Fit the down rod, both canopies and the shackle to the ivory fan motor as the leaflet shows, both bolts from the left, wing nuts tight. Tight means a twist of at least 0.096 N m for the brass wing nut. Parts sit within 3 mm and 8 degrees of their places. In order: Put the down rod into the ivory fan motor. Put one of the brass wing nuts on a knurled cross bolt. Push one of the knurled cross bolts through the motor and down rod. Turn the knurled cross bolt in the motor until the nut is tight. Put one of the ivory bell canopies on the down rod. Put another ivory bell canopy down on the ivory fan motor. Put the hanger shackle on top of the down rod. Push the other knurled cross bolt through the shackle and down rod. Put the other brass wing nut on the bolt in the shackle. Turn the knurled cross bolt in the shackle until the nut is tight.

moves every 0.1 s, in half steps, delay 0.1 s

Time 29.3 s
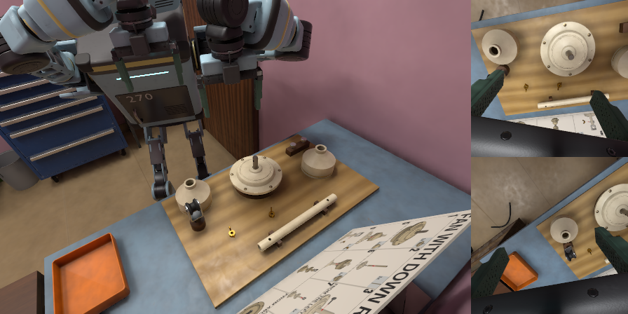C541 R446561387500600500598500518110e374533389 L492574374500600499598500518110e535554428

hold
R500494500 L500494500
R500478502e507498497 L500478502e498480502
R499460504498500500500e511488498 L500458502498500500500e497462505
R500448502e512476503 L500446502e495452505
R500452500e509470506 L500452500e493456503
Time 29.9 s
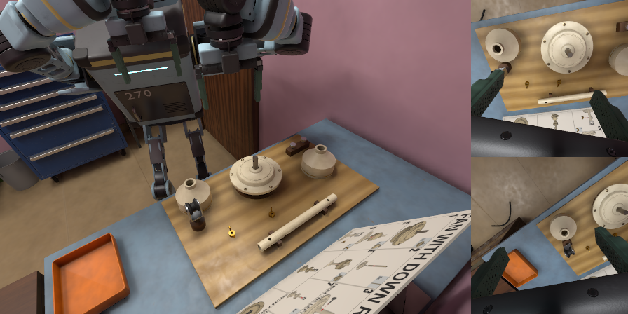C541 R446555387500600499598500518110e376532389 L492568375500600499598500518110e535549429

R500458500e505468505 L500458500e495460503
R500464500e503470505 L500464500e495462503
R500472498e503476503 L500472498e497466505
R501490496502500500500e502488498 L501492496502500500500e499478504
Re501500496
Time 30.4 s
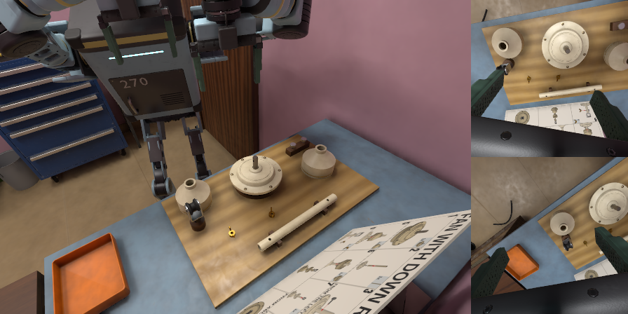C541 R446545387500600499598500517110e377524391 L492558375500600499598500518110e533539430

hold
hold
L500496502
hold
R500500500 B502498505
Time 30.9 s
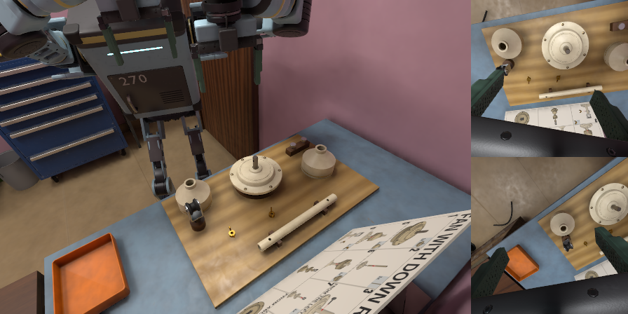C541 R446545387500600500598500517110e377524390 L492559374500600500598500518110e533538430

B507494516
B512488531
B518483544
B523479555
B526476564
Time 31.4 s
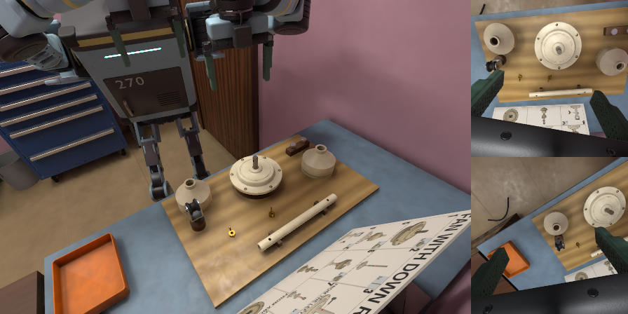C541 R452545385500600500596500527110e382524382 L499558377500600499596500528110e534538435

B529473571
B531472574
B532472575
B530473573
B528475569
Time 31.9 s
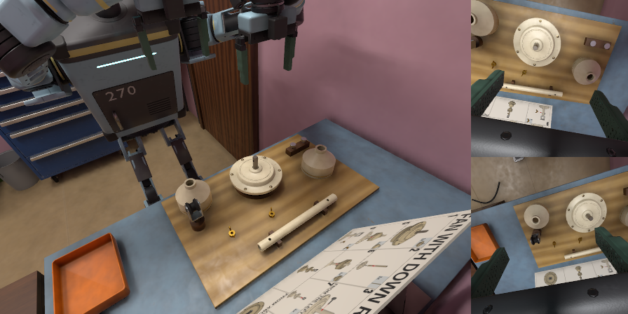C541 R468545381500600500585500552110e400524361 L515558386500600499585500553110e534537451

B526477562
B522480553
B517484541
B511489529
B505495515
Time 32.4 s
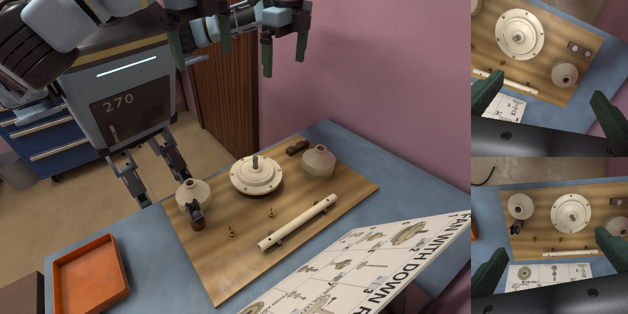C541 R480546380500600500573500568110e419524347 L525559395500600500573500568110e530538464

hold
hold
hold
hold
hold
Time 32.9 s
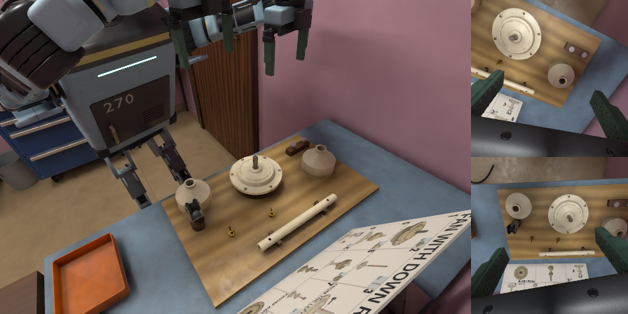C541 R481545382500600500572500569110e422524346 L526558397500600500572500570110e529537466

hold
R500500500500502500494 L500502500500500500494
R497506495500510498500e490494490 L504514493500498500500e500496500
R492516488501522496483e477486476 L508532481500494498483e496492501
R479530475501540494500e454478457 L513558462499482494500e496486491
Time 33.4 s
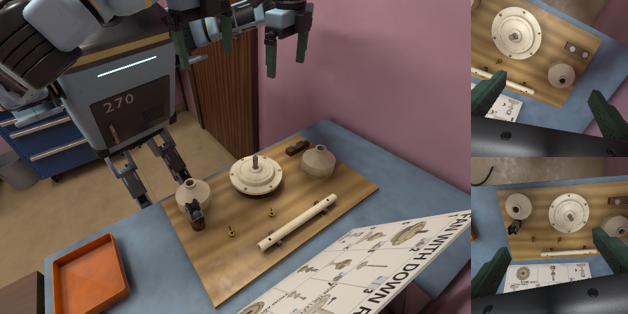C541 R480546381501600500576499565097e421524345 L526561395500600500571500570097e529537466

R466546462502558492478e433472442 L517582444500468490479e491486475
R452556448505570489500e420490427 L518594430500454484500e492500453
R443562442507574489479e419512422 L516600422497442479476e490518436
R439562441508576490500 L515604417493436478500
R441560444510576490493 L515602415491434477484
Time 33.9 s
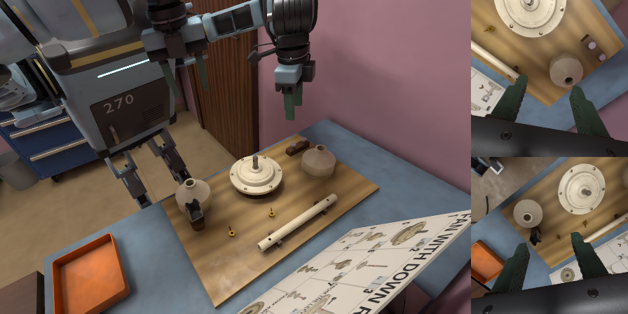C541 R469560369510600500599490513053e403521329 L530584379513599502539493592049e527537456

R439562445513576489500 L513602415489434477500
R437562445513574489500 L513600415487436475500
R437560443514574491500e405528456 L513600415483436474500
R437558443516576491500 L511598414479436475500
R437558445517574489500 L508592420479442477500
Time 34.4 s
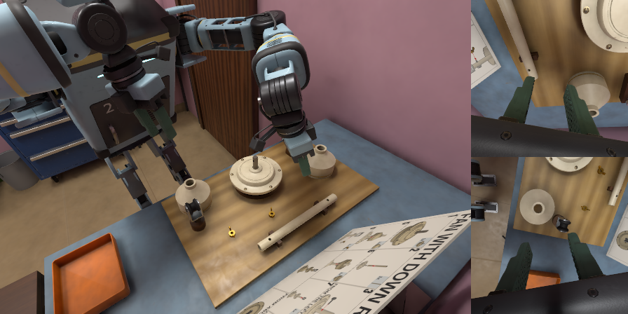C541 R453577354521598501582484445047e379529313 L534611356533594505478502598038e519548433

R437558445519574490500 L502582427481448477503
R437558445521574490500 L500562445484462482500
R437556445521570490500e395540495 L498540463489476487495
R440552450520562492500 L500520484493488494500
R445546455518552494500
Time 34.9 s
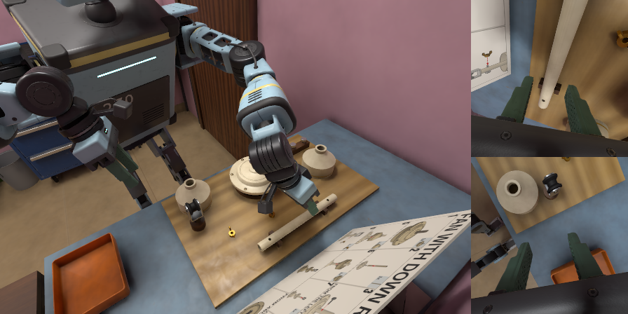C541 R436592339531595502527493404047e350541307 L535628342545589507447520582041e504562414

R456536466511534496500 L500500500498500500505
R472522479505518497500
R486510489
hold
R500500500
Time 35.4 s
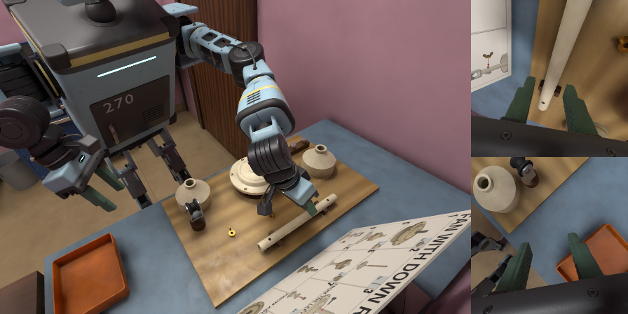C541 R427599332535594501505500400047e334548310 L535628341545589506447522582036e503562413

hold
hold
L500500500
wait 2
L502510500
L504522499
L508534500
L510538500
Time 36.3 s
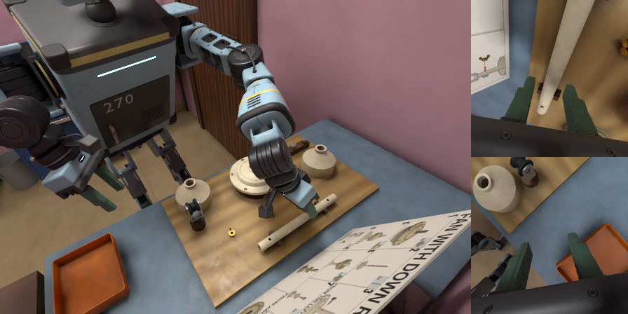C541 R427599332534594501505500400047e334548310 L535631341545589506447521582036e502564413

L510534502
L506526501
L502514500
hold
hold
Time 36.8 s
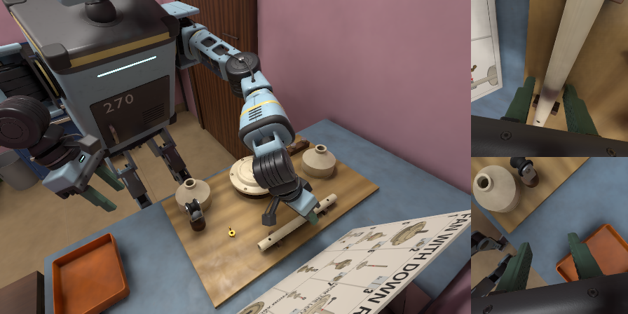C541 R427599332534594501505500400047e334548310 L537638342545589506447522582036e500569412

L500500500500498500500
L500500500500498500463
hold
hold
hold
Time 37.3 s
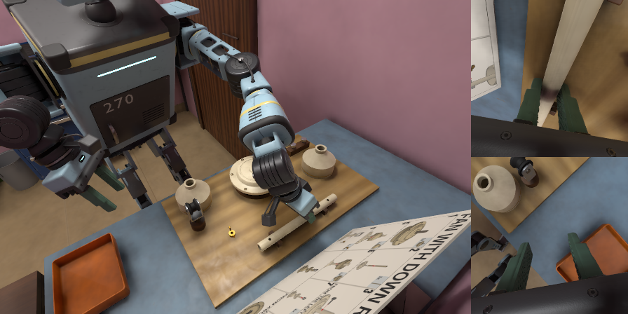C541 R427599332534594501505500400047e334548310 L537638342545589506446521581021e500569412

hold
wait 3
R513502497498490500500 L502492498
R526504492492478498500 L500484498
R548508488484460496500 L500468500
R567512486478442497500 L496458501498500502500
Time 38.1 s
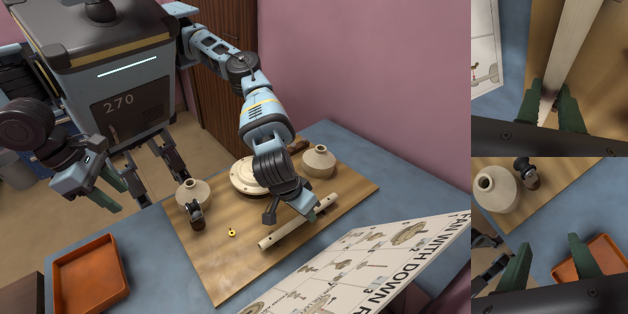C541 R431600331535594502517496401047e337548309 L537636342545589506446521582020e500568412

R582516490472432496500e577498487 L487454501492500508500
R587518495471428493500e580494491 L476460505484500515500
R584520500471430493500 L464462514474500525500
R581520504471432493500 L454460524468500534500
R581524506470432495500 L447458537462500543500
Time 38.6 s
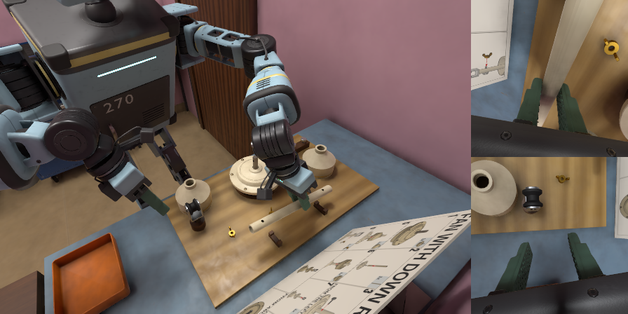C541 R453604330538592501570472434047e356547306 L531625344533594493443526578020e511560421

R585522507468428495500 L443448543458498550500
R586522509469428493500e579504512 L443440551457498554500
R586526511469428493500 L445436553459500554500
R584526511466428494500 L449432554461500555500
R583528513464428494500 L451432553463500557500
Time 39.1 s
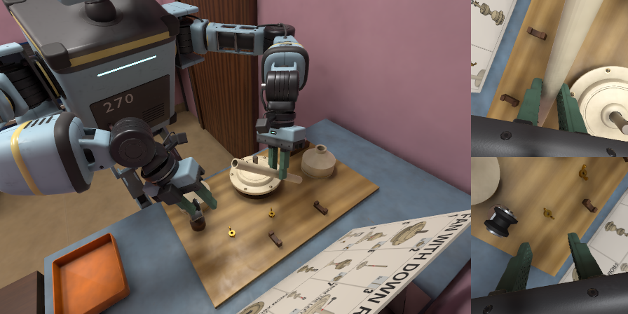C541 R476611332542591502591458501047e377550308 L516610356490590457431524568020e529561453

R583530515464428494500 L455428553465502558500
R582532516464428494500 L459426556466504558500e503524603
R580532518464430494500 L463426555469504557500
R580532520462430494500 L471430555472504551500
R579532524462430494500 L482450545479504538500
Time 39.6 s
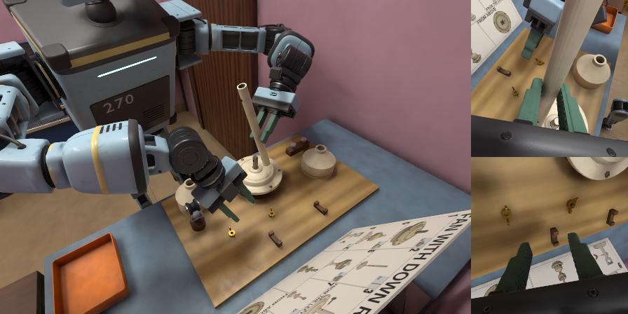C541 R498619336545589501565467568047e398555316 L505592371450557435424507565020e531568481

R573536529462430494500 L491472533486504528500
R562540532464432494500e557520546 L495490515492504517500
R545544535464438494500 L499504506
R526536530472452496500
R507528522480468498500 L500504500
